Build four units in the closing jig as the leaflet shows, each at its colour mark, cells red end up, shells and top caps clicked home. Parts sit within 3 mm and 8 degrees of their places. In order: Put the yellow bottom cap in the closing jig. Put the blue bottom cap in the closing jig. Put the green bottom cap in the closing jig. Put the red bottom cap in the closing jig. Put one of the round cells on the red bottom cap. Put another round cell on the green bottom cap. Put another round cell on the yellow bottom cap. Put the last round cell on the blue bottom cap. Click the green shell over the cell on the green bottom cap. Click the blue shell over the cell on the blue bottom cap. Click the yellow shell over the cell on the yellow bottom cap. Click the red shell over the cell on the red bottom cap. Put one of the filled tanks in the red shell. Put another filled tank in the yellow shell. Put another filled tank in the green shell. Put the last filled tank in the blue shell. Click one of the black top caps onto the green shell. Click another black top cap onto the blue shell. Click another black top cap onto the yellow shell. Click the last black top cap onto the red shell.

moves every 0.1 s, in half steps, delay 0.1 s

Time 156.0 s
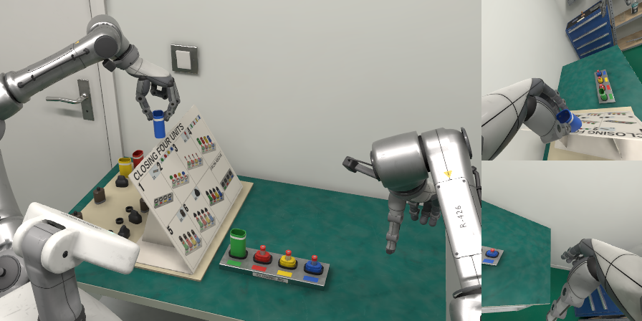C530 R576660464500600500567500574104t509490633i525612635m507613635r489613631e575649369 L451650563499600500403499476021t515469634i526433635m507433635r489453560e356633520

L582556465501470498500t502471489e535490513
L583562464501470498500t502471489e542492516
L583562464501470498500t502471489e551490517
L582560462502470497500t502471489e561488516
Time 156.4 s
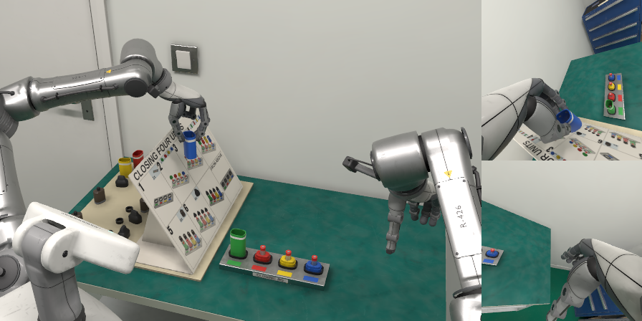C530 R576660464500600500567500574104t509490633i525612635m507613635r489613631e575649369 L470661556499600500411499455021t515469634i526433635m507433635r489453560e364630522

L583558461502470497500t502471490
L581556460501470498500t501471490
L581556460501470498500t501471490
L583554461501470498500t501471489e601488510
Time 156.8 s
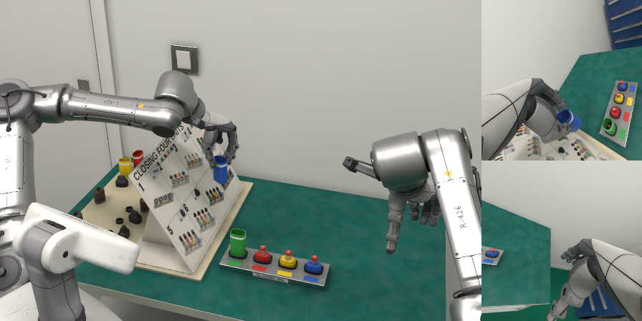C530 R576660464500600500567500574104t509490633i525612635m507613635r489613631e575649369 L489674548500600501424501435020t515469634i526433635m507433635r489453560e379627525

L583552461501470498500t501471489m499514494e608488503
L582550458501472498500t501471489e613496499
L581550460501472498500t501471490e618504495
L584548459501472498500t501471490e622506489
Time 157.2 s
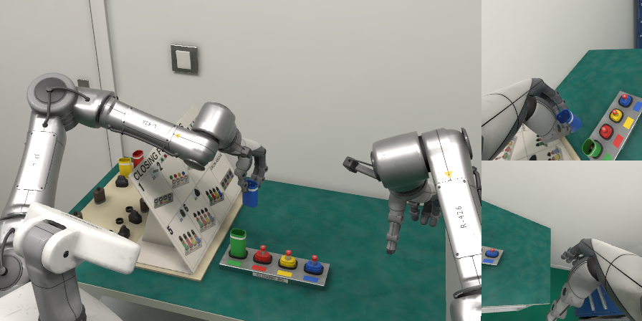C530 R576661464500600500567500574104t509490633i525612635m507613635r489613631e575649369 L507686539500600501440501420020t515469634i526433635m506433635r489453560e402624526

L585550457501474498500t501471490e625512481
L585548457501476498500t501471490e622518474
L581546460500478500500t501471489e616524468
L576544461501482498500t501471489
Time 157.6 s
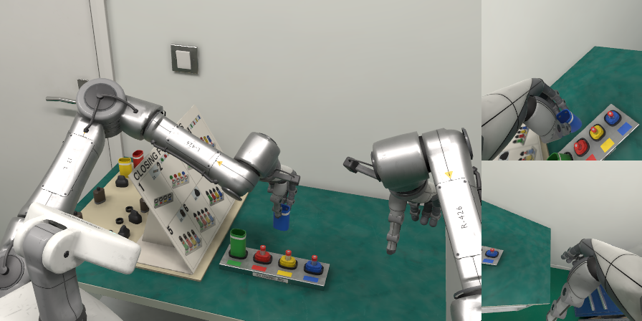C530 R577661464500600500567500574104t509490633i525612635m507613635r489613631e575649369 L527697530500600501458501409020t515469634i526433635m506433635r489453560e428626521

L568540465501484498500t501471489
L552530474501490498500t501471490
L535520482501494498500t501471490
L517510489t501471490
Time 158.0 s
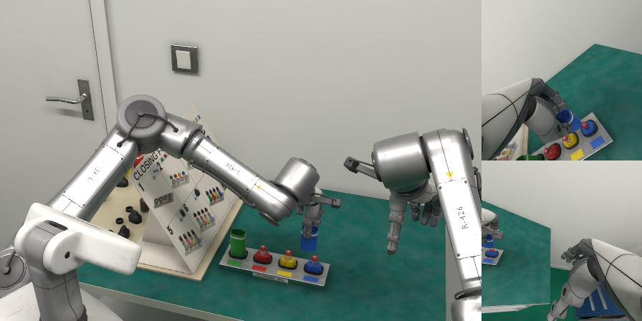C530 R577661464500600500567500574104t509490633i525612635m507613635r489613631e575649369 L542706523500600501469501405020t515469634i526433635m506433635r489453560e447632515

L506504494t501471489
L501500498t500471489
Lt500471489
Lt500471489
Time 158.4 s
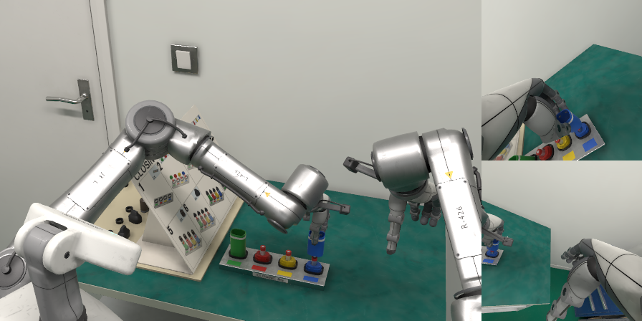C530 R577660464500600500567500574104t509490633i525612635m507613635r489613631e575649369 L545708521501600502470502405020t515469634i526433635m506433635r489453560e451634513

Lt500471489
Lt500471489
Lt500471489
Lt500471489
Lt500471489m500514494
L494498501t500471489
L493498503t500471489
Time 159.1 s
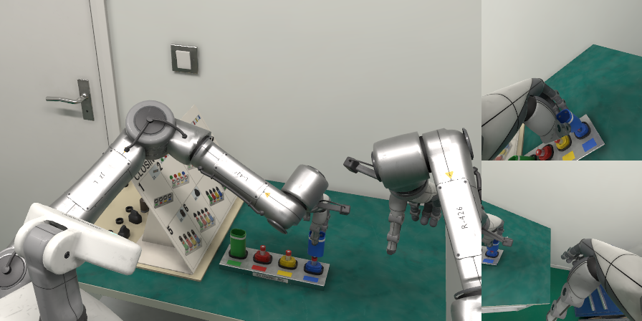C530 R577660464500600500567500574104t509490633i525612635m507613635r489613631e575649369 L545708521501600502470502405020t515469634i526433635m506433635r489453560e451634513

Lt500471489
Lt500471489
Lt500471489
Lt500471489
L497500501t500472489
L497506501497498501500t500472489
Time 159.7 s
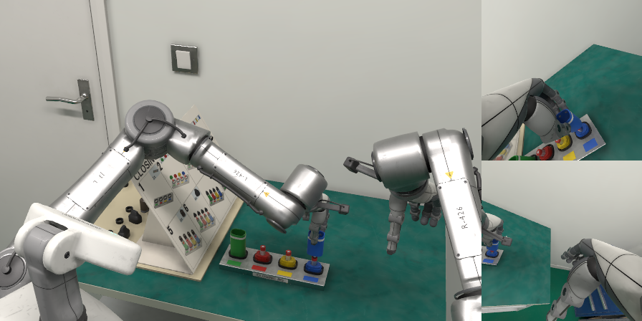C530 R577661464500600500567500574104t509490633i525612635m507613635r489613631e575649369 L545708522501600502470502405020t515469634i526433635m507433635r489453560e450634513

L497514501496498502500t499471489
L497522501t499471489e510512499
L496528499t499472489
L497528498t499472489
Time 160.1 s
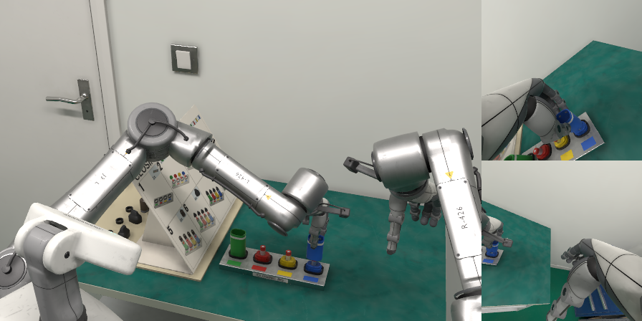C530 R577661464500600500567500574104t509490633i525612635m507613635r489613631e575649369 L545712522499600500471500404020t515469634i526433635m507433635r489453560e451635514

L498526499t499472489
L497520501t499472490
L496518499t499472490
L496518499t499472490
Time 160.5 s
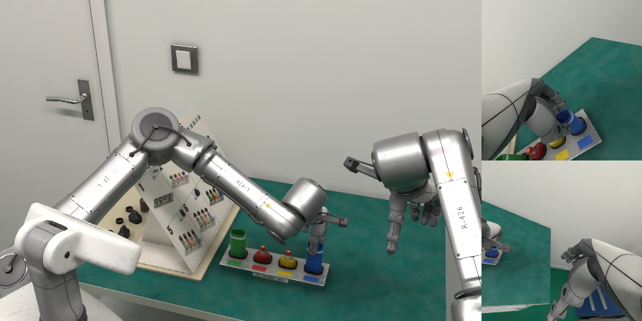C530 R577661464500600500567500574104t509490633i525612635m507613635r489613631e575649369 L545717522499600500471500404021t515469633i526433635m507433635r489453560e452638514

L497516501t499472490
L497522501t499472490
L497524501t499472490
L497524501t503471490m499515494
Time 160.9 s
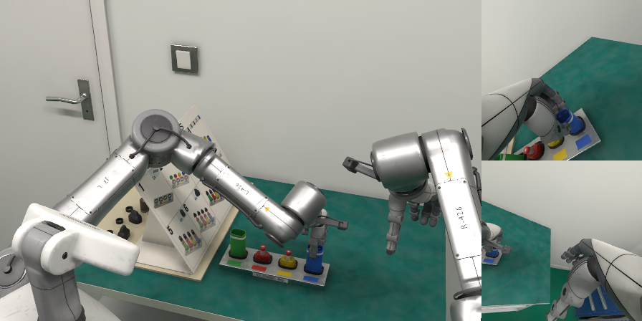C530 R576660463500600500567500574104t509490633i525612635m507613635r489613631e575649369 L545719522500600500471500404020t515469633i526433635m507433635r489453560e453640515

L496524499t503471490
Lt503471490
L494520501t503471490
L494510501t503471490
L496500499t503471490
